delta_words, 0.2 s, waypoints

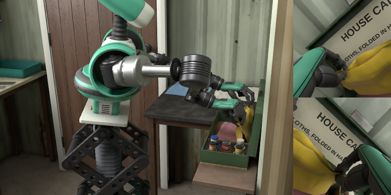R 358 589 1291, 50 84 -18, 82 -53 -20, 0, tips 14 33 124, 24 47 125, 7 48 125, -10 43 56, -22 42 51. L 424 587 1467, 50 85 -18, -78 53 34, 3, tips 15 -48 122, 24 -61 126, 6 -71 124, -10 -43 56, -22 -42 51. Base. Camera 1487, -1 34 94, 100 3 0

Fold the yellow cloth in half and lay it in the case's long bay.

R right 10 down 2 near 4 tipnear 1 tipright 3 close 1t502516495i497492497m499494497r500500500l501499500 L right 11 down 1 near 3 tipnear 1 tipright 4 close 3t502490496i499509497m500500499r500500500l501501500 B500500500
